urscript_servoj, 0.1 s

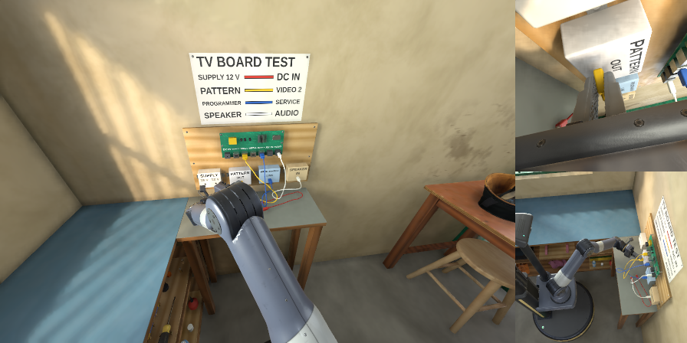R joints -33 54 70 -98 80 35, 671 140 890, 71 -70 1, -1 1 100, 11. Torso joints 311. Base. Head -8 32. Camera 30 142 1358, 84 -12 -53, -14 -99 0
servoj([-0.5786, 0.9469, 1.2216, -1.7030, 1.3980, 0.6114])
rq_move(230)
set_torso([0.311])
set_base([0.000, 0.000, 0.0000])
set_head([-0.1382, 0.5583])

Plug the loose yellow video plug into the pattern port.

servoj([-0.5794, 0.9480, 1.2194, -1.6972, 1.4056, 0.6078])
rq_move(200)
set_base([0.000, 0.000, -0.0004])
